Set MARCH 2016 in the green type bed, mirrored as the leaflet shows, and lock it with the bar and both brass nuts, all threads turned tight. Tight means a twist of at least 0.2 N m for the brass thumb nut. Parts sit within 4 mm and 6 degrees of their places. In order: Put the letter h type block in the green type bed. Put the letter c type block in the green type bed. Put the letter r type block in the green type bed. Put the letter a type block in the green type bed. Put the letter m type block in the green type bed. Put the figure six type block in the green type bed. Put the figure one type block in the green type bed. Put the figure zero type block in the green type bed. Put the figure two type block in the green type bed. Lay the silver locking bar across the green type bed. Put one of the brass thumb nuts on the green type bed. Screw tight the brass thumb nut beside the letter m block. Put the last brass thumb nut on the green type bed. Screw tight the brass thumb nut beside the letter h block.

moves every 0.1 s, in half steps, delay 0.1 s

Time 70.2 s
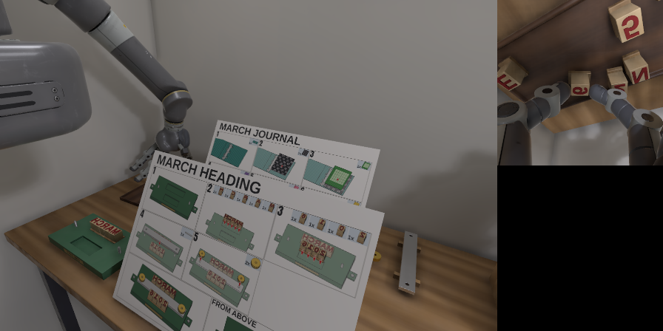C525 R433607465481596518418494443020t500477676i530622659m500520678r470621660e403470399

Rt500503499i500501499m500494498
Rt500507497i500498502m500489496r500499501
Rt500509496i500494505m500485494r500495504
Ri500492507r500492506
Rt500509497i500492506r500492506
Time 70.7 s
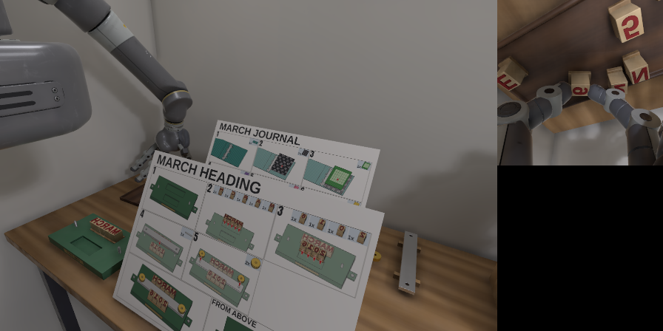C525 R433607465481596518418494444017t500479676i530619662m500519678r470619662e403470399

Ri500493505m500486495r500492506
R501496498i500494504r500492505
R501480498i500495503r500495503
R500460497500502500500i500496503
R496446492500506500500i500496502r500496502
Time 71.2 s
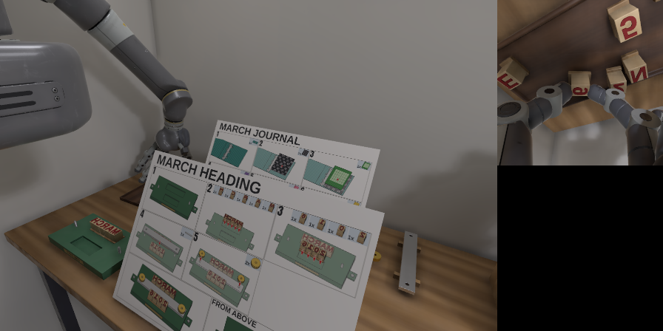C525 R434605465481596518418494444017t500479675i530608670m500519677r470606671e403468399

R495440478500516500500
R488442448499538502500i500501499r500495503e453430469
R479446420499560502500r500495502e435420453
R471444397498576499500
R469438385498586499500
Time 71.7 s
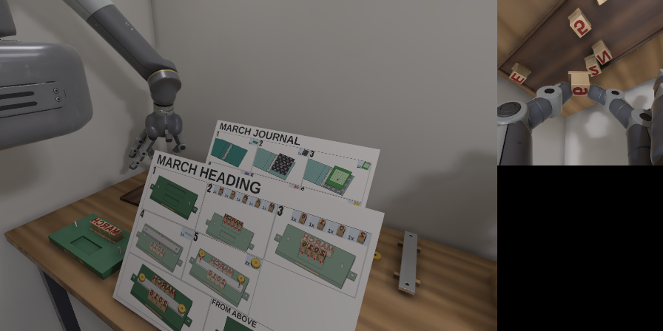C525 R431590455486596524405494469017t500479675i530602674m500519677r470601674e393450392

R469434375497594500500r500496502
R467432368497600500500e459388403
R470444381497590500500e478404414
R473466402497574500500e505426439
R477482415496568499500e535436464
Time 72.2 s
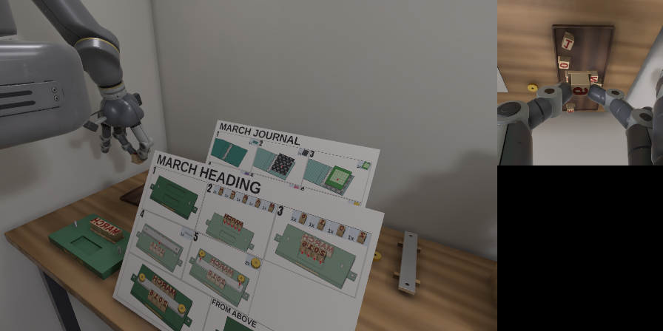C525 R422572421508596526415493553016t500479675i530603673m500519677r470595676e380421368

R475512408496578499500e546458495
R468544395500594500500e532494521
R461572381500604500500e496534533
R462586377497604500500e470560535
R465584387497598500500
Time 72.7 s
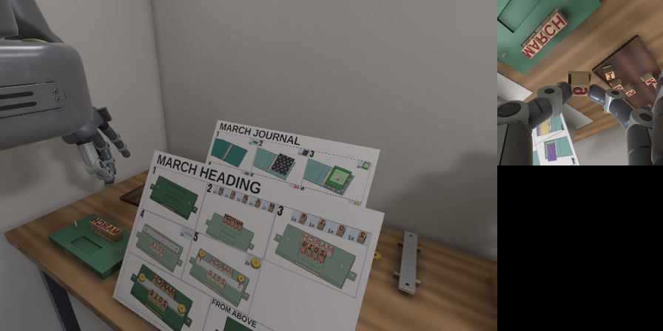C525 R414578394524596512481493598016t500479675i530603673m500519677r470595677e384416366

R470576402499588502500
R481562429497562503500
R488550461497534503500
R494536485499514502500
R498526496
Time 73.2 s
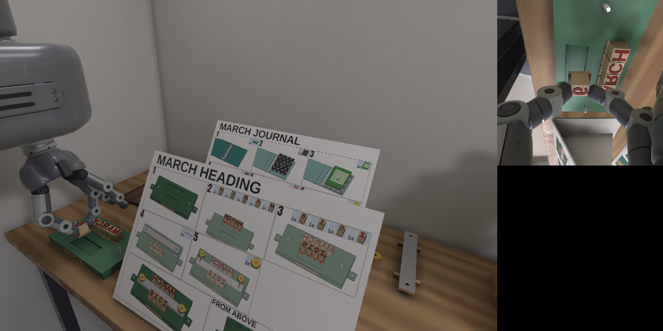C525 R407598371525596493549494587016t500479675i530603673m500519677r470595677e376433374

R500514500
R502506501
hold
hold
R495500503502502501500
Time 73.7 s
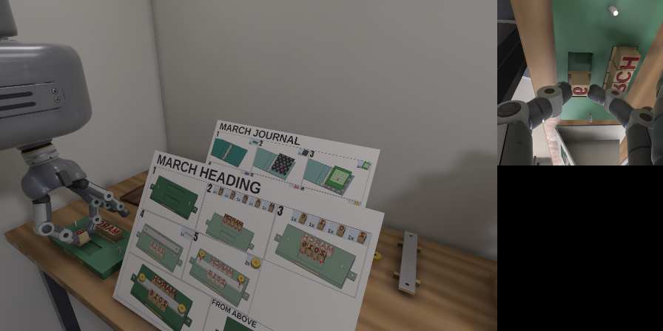C525 R407602370525596492550494587016t500479675i530603673m500519677r470595677e374437375

R489502507
R484502507500502500500
R481504510500504500500
R484504510500504500500
R491504505
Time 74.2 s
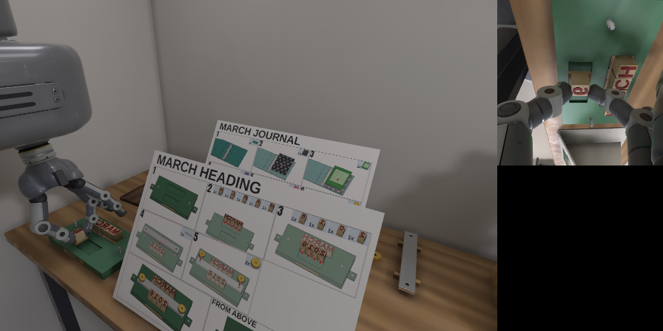C525 R404602372525597492552494585016t500479675i530603673m500519677r470595677e375437376

R495506503
R499510502
R499510502
R499508502
hold
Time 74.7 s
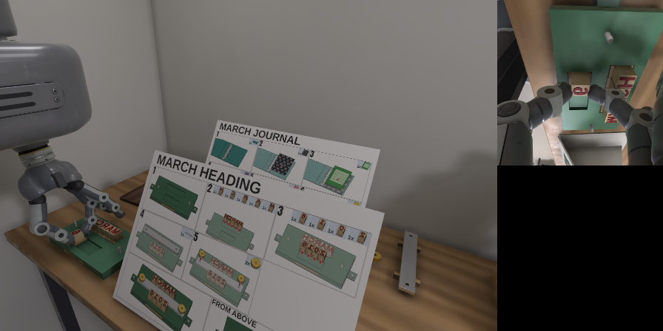C525 R402604373525597492552494585016t500479675i530603673m500519677r470595677e376439377

hold
hold
Rt500505499i500503498m500493498
Rt500501500i500501500m500499500
Rt500499500m500501500
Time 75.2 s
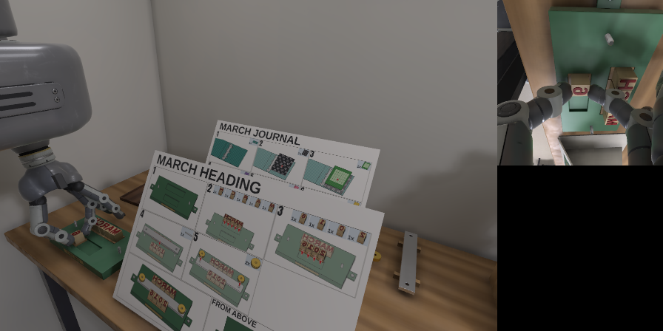C525 R402605373525597492552494585017t500478676i530603674m500519678r470595677e376440377

Rt500497500m500503500
Rt500496500i500500501m500503500
Rt500496500i500500501m500504500r500502499
Ri500509494r500512493
Rt500498500i500511492r500518490
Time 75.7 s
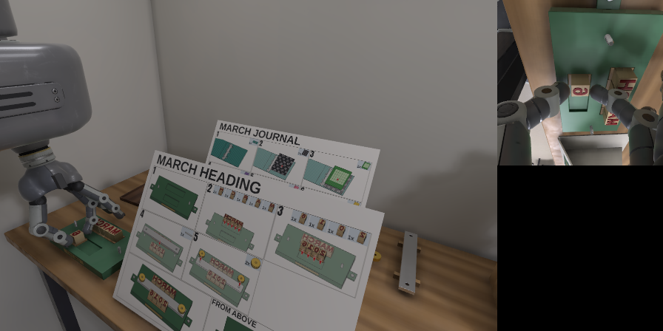C525 R402605373524597492552494585025t500474676i530603673m500523678r470595676e376440377

Ri500517488m500501500r500520488
Rt500499500i500515489m500501500r500517488
Ri500510492r500511491
Ri500505496
Ri500505495r500503497
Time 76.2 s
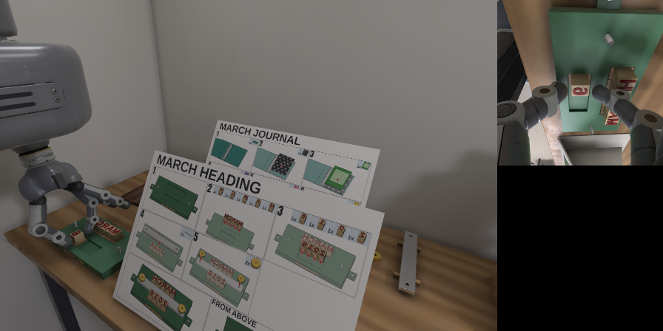C525 R402605373524597492552494585029t500472676i530618662m500525678r470620661e375440377

Ri500505496r500502498
R498492499t500502499i500503497m500497499
R498482499t500505498i500502498m500493498r500498502
R502474501500496500500t500502500i500503497m500498500r500501500
R505472507500490500500t500505499i500502498m500494499r500498502
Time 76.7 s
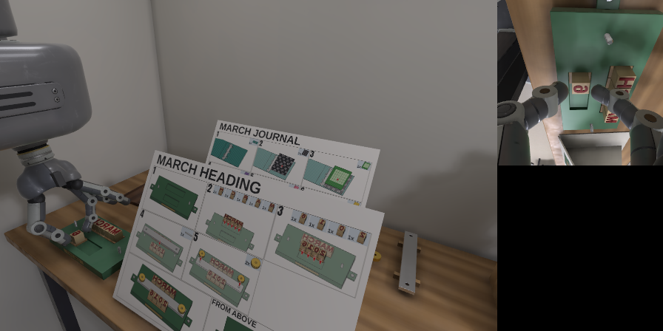C525 R402603373524597492552494585025t500474675i530621661m500523677r470623658e376438376

R507478514502478501500t500499501i500505496m500502501r500501499
R512490520503462503500r500501499
R515498528502446504500
R522502536503432505500i500504496
R528502544503422505500i500503497
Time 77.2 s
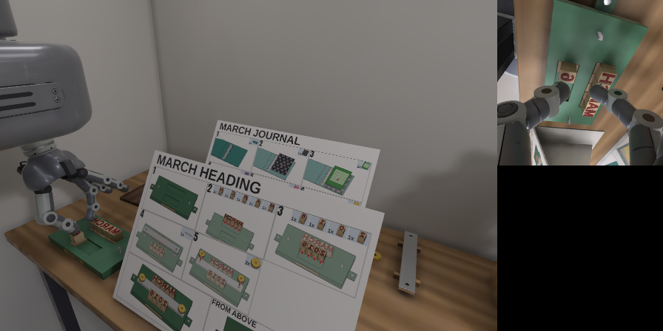C525 R404599378523597500526494596024t500475676i530622659m500522678r470624657e371434370

R528498550504412508500
R530498557502406510500i500504496
R534498562502400510500e456592478
R537500568499394510500e483590514
R537500571497390510500e509588542
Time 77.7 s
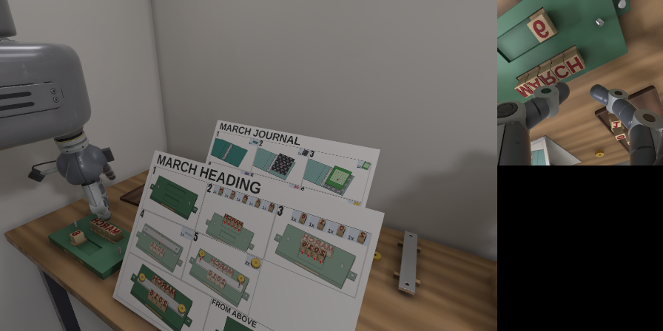C525 R412599392508599515444492583025t500475676i530622659m500523678r470625657e352453357

R539502572495390509500e531580560
R537502571494392508500e537566562
R536500569492396506500e540562558
R532502561492406504500e538554548
R529502553493418502500e533546535
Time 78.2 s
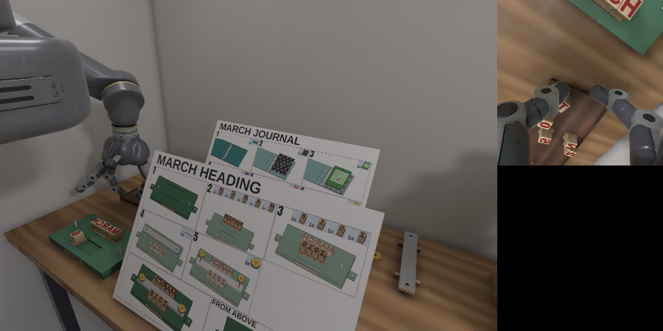C525 R422599412488599504401488493025t500475676i530622659m500523678r470625657e359473370

R520498545494434500500e522538521
R514500533496450499500
R509506521498468499500
R507508514501482498500
R503508505500492500500
